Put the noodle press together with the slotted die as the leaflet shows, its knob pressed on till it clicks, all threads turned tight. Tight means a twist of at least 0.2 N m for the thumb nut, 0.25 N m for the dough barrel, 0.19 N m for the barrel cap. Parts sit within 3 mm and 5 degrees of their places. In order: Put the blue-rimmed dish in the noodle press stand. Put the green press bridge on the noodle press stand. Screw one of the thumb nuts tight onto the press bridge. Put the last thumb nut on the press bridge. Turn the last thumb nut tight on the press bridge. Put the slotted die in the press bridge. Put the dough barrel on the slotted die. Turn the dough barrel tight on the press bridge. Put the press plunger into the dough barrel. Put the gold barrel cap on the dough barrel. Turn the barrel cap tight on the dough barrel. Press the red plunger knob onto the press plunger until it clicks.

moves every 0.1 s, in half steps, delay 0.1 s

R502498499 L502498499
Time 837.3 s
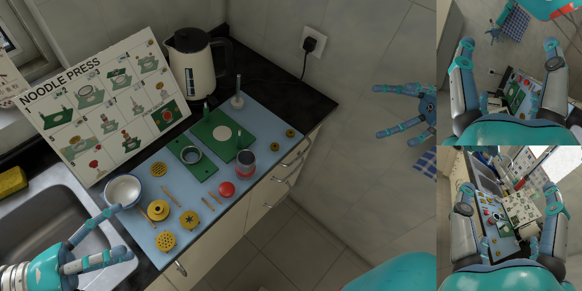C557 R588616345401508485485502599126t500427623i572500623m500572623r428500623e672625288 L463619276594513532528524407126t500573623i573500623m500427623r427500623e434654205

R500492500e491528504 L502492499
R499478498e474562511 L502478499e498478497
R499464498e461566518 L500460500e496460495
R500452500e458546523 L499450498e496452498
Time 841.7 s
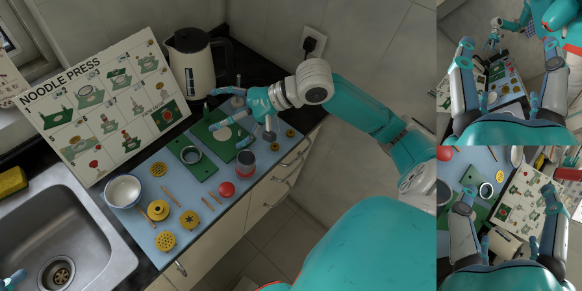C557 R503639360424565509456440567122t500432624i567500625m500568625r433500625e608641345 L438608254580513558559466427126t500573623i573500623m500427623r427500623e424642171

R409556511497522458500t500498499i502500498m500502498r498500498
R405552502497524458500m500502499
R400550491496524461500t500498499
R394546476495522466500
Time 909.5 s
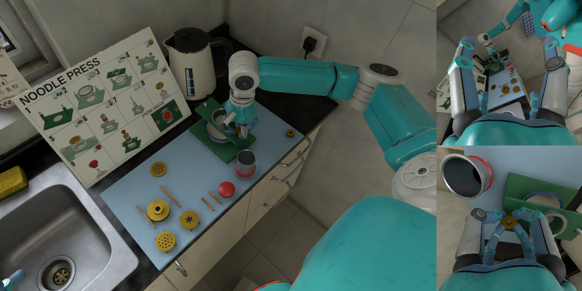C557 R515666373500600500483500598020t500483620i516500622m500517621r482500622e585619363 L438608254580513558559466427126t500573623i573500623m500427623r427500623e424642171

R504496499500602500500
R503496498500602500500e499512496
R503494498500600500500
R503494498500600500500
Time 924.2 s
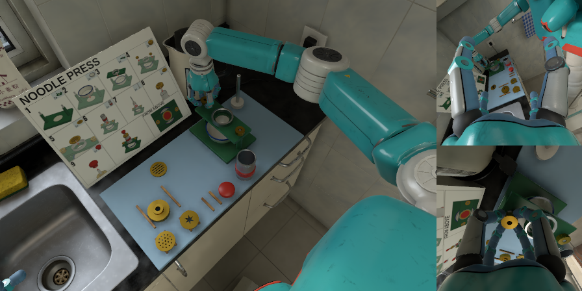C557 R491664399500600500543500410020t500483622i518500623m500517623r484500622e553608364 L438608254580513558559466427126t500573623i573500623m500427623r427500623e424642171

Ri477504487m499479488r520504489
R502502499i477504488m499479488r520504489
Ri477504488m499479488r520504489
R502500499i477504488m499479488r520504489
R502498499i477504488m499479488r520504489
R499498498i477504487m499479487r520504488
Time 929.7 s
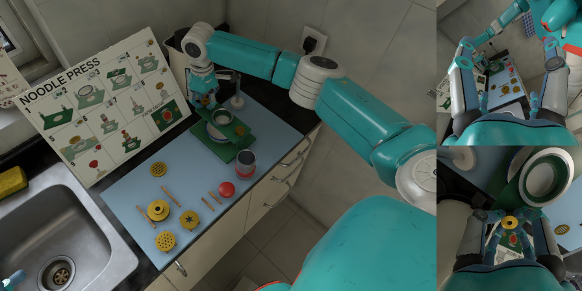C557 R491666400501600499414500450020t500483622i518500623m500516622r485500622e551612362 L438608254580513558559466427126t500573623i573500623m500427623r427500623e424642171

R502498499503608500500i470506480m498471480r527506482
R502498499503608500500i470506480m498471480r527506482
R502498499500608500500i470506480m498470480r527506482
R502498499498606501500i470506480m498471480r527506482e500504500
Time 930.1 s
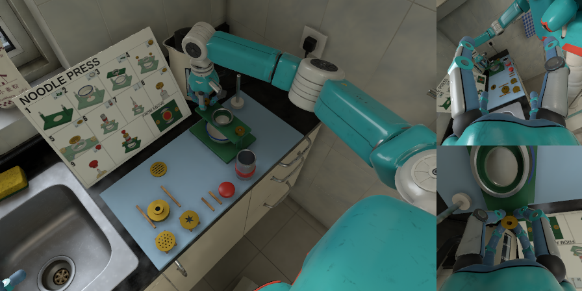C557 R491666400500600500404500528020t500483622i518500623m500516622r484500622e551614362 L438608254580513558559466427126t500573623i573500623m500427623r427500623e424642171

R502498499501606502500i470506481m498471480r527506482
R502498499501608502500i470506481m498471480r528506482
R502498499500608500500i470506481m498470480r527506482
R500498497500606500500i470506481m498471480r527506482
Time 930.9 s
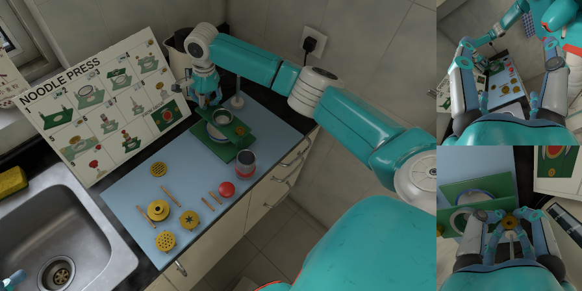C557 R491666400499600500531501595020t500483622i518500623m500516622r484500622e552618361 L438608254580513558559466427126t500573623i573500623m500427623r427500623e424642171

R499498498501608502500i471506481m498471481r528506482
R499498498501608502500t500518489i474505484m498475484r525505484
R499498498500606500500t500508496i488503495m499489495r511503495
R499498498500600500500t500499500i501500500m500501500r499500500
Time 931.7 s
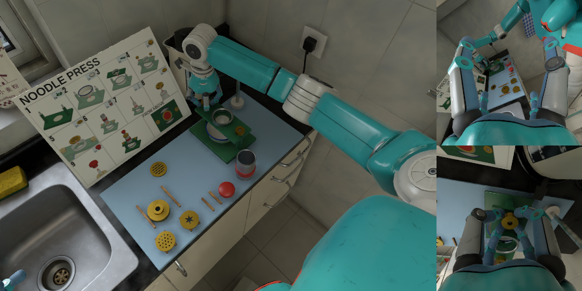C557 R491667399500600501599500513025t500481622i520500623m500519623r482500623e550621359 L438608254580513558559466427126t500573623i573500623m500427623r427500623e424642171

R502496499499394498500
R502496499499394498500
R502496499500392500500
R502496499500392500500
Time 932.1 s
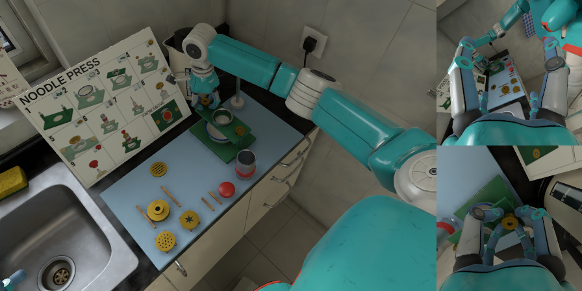C557 R491666399500600500561500579029t500479622i522500623m500521623r480500623e551618360 L438608254580513558559466427126t500573623i573500623m500427623r427500623e424642171

R502496499500394497500i501500500m500502500r498500500
R500496500500394497500
R501496502499394498500r498500500
R503496500497394500500t500499501
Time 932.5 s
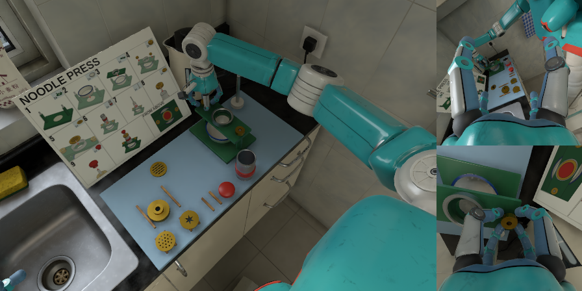C557 R491666399500600501475499597030t500479622i522500623m500522623r479500623e552616361 L438608254580513558559466427126t500573623i573500623m500427623r427500623e424642171

R502496499500392500500r499500500e505486506
R502496499500392500500i501500500r499500500
R502496499499394498500t500499500
R502496499499394498500
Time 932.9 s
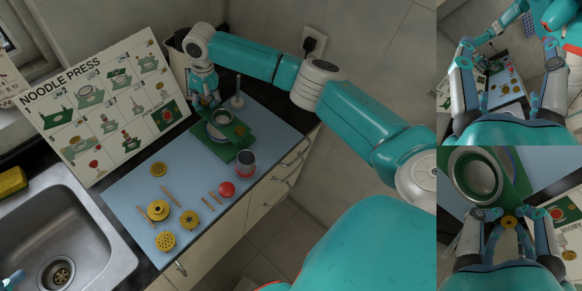C557 R491666400500600501413499549032t500478623i523500623m500523623r478500623e552614362 L438608254580513558559466427126t500573623i573500623m500427623r427500623e424642171

R502496499500392500500
R502496499500394500500
R502496499499394498500
R502496499499394498500
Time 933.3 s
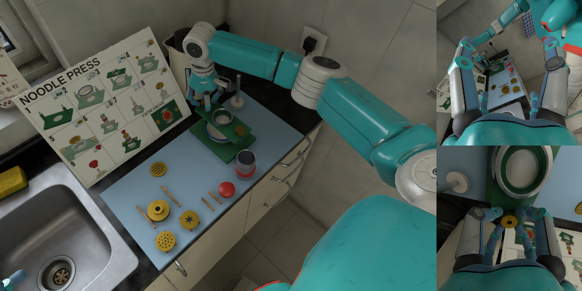C557 R491666400500600500404500471032t500477623i523500623m500523623r477500623e553612363 L438608254580513558559466427126t500573623i573500623m500427623r427500623e424642171

R502498499500394500500
R502498499500392500500
R502496499500392500500
R500496500499394498500t500502500i497500500m500498500r502500500
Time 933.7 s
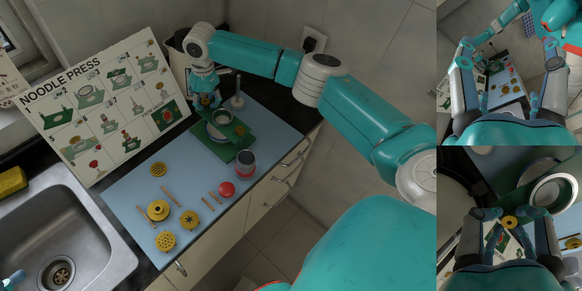C557 R491666400500600500446500416032t500477623i523500623m500523623r477500623e553611363 L438608254580513558559466427126t500573623i573500623m500427623r427500623e424642171

R500498500499394498500t500505500i495500500m500495500r504500500
R500498497500396500500i495500500r504500500
R503496498500430500500t500505500i495500500m500495500r504500500e505490504
R502496499500472500500t500505500i499500500m500499500r504500500
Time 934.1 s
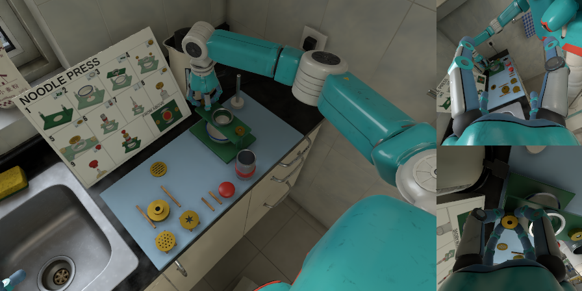C557 R491666400500600500523500403027t500480623i521500623m500520623r479500623e553610363 L438608254580513558559466427126t500573623i573500623m500427623r427500623e424642171

Rt500501500i498500500m500499500r501500500
R502498499t500508496i488500494m500488494r511500495
R502498499500504500500t500515491i476500487m500476486r522500488
R502498499500538500500t500522486i468500478m500468478r530500480
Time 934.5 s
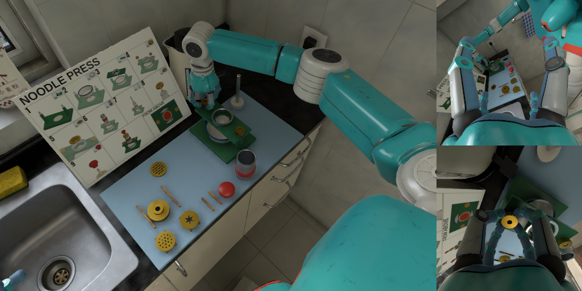C557 R491666400500600500544500410024t500482624i519500624m500519624r482500623e553609364 L438608254580513558559466427126t500573623i573500623m500427623r427500623e424642171

R502496499500578500500i470500480
R502496499501600502500m500470480r528500481
R502496499501606502500
R502494499501608502500
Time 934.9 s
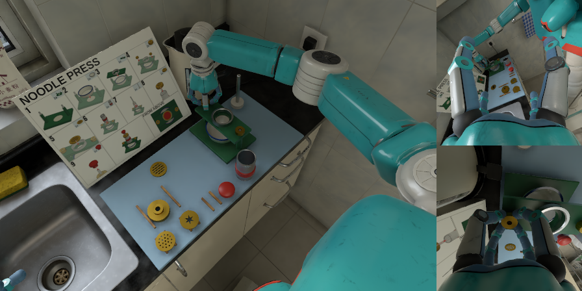C557 R491666400500600500497500400020t500484622i517500623m500517622r483500622e553610363 L438608254580513558559466427126t500573623i573500623m500427623r427500623e424642171

R502494499500608500500
R502496499500606500500e499504498
R502494499501606502500
R500494497501608502500
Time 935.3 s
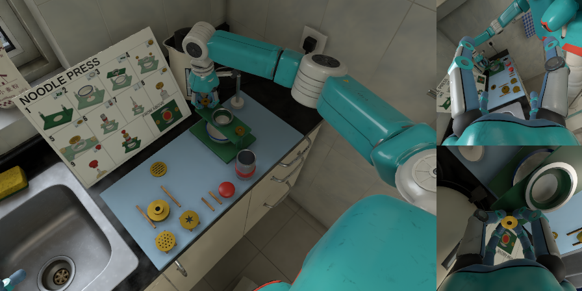C557 R491666400500600500425500433020t500484622i517500623m500517622r483500622e553611363 L438608254580513558559466427126t500573623i573500623m500427623r427500623e424642171

R500496497500608500500
R500494497500606500500
R500494497501606502500e501500502
R500494497503608500500
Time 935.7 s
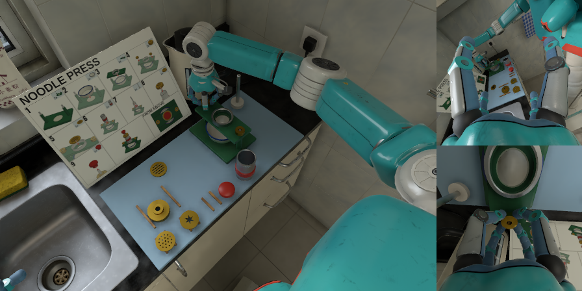C557 R491666400500600500400500507020t500484622i517500623m500517622r483500622e552613362 L438608254580513558559466427126t500573623i573500623m500427623r427500623e424642171

R500494497500608500500
R500494497500606500500
R500494497501606502500
R500494497501608502500
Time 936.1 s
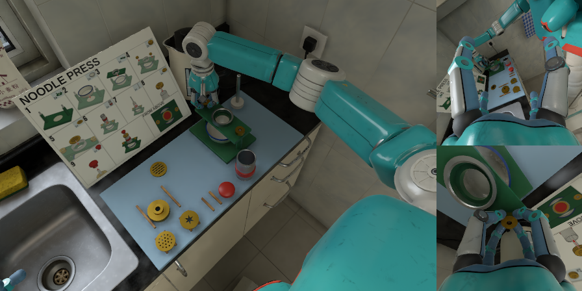C557 R491666399500600500436500577020t500484622i517500623m500517622r483500622e552614362 L438608254580513558559466427126t500573623i573500623m500427623r427500623e424642171

R500494497501606502500
R499494498500606500500
R499494498500606500500
R499494498501608502500
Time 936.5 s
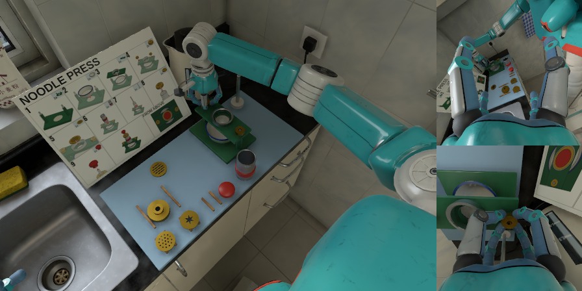C557 R491666399500600500501500600020t500484622i517500623m500517622r483500622e551617361 L438608254580513558559466427126t500573623i573500623m500427623r427500623e424642171

R499494498501608502500e498506497
R499494498500608500500
R499494498500606500500t500517490i475501484m500474484r525501484
R500494500503606500500t500507497i488500495m500488495r511500495
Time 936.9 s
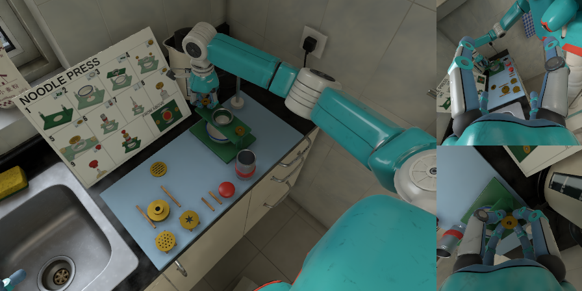C557 R491666399500600500580500560020t500484622i517500623m500517622r483500622e550619360 L438608254580513558559466427126t500573623i573500623m500427623r427500623e424642171

R500494500503602500500t500499500i501500500m500501500r499500500
R500494500500540500500t500498500i502500500m500502500r498500500
R502496499500458500500t500497500i503500500m500502500r498500500
R502496499500406500500t500497499i503500499m500502499r498500499
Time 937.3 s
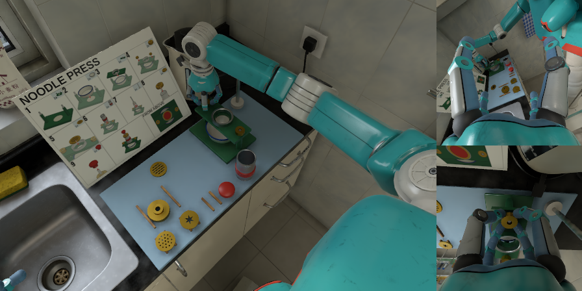C557 R491666400500600500600500505025t500482623i519500623m500520623r481500623e549621358 L438608254580513558559466427126t500573623i573500623m500427623r427500623e424642171

R502498499500388500500i502500500e510484510
R502498499500382500500t500499500
R502496499499380498500i502500500m500501500r499500500
R503496498499380498500t500499501r499500501
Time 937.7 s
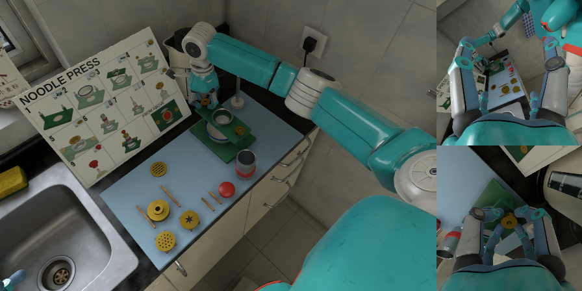C557 R491666400499600501568500573029t500479622i521500623m500521622r479500622e551618360 L438608254580513558559466427126t500573623i573500623m500427623r427500623e424642171

R502498499500382500500t500498501i502500500m500501501r498500501
R502498499500382500500
R503496500499382498500
R502496499499382498500m500501500
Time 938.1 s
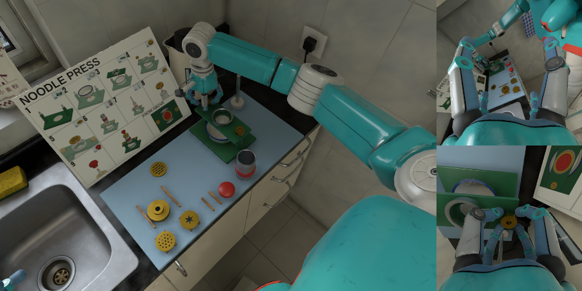C557 R491666399500600500485499599032t500478623i523500623m500522623r478500623e552616361 L438608254580513558559466427126t500573623i573500623m500427623r427500623e424642171

R502496499500382500500
R502496499500382500500
R502496499499380498500
R502498499499382498500
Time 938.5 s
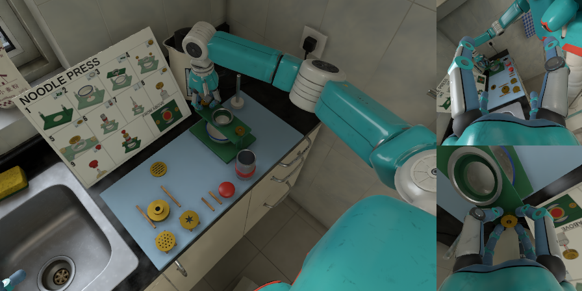C557 R491666400500600501414499550033t500477623i523500623m500523623r477500623e552614362 L438608254580513558559466427126t500573623i573500623m500427623r427500623e424642171

R502498499500382500500e505486506
R502498499500382500500
R502496499499382498500t500503500i498500500m500497500r502500500
R500496497499388498500t500505500i496500500m500495500r504500500
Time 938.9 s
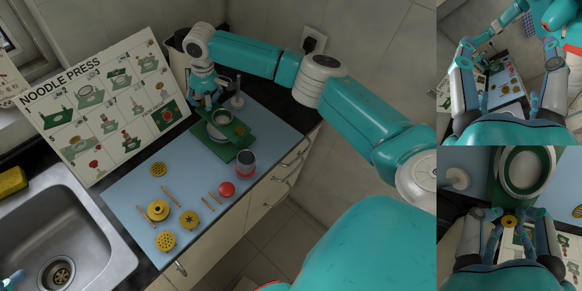C557 R491666400500600501407500464033t500477623i523500623m500523623r477500623e553611363 L438608254580513558559466427126t500573623i573500623m500427623r427500623e424642171

R502496499500400500500t500505500m500495500
R502498499500436500500t500505500i496500500m500495500r504500500
R502498499500474500500t500500499i496500500m500495500r505500500
Ri496500500m500500499r499500500
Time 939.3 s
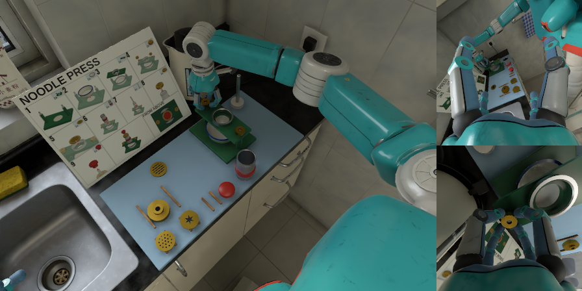C557 R491666400500600500451500413025t500481624i519500623m500519624r480500623e553610363 L438608254580513558559466427126t500573623i573500623m500427623r427500623e424642171

Rt500505498i496500498m500495497r504500498
R502496499500504500500t500514494i485500492m500483491r516500492
R502496499500534500500t500519491i478500487m500476487r523500487
R500496497500572500500
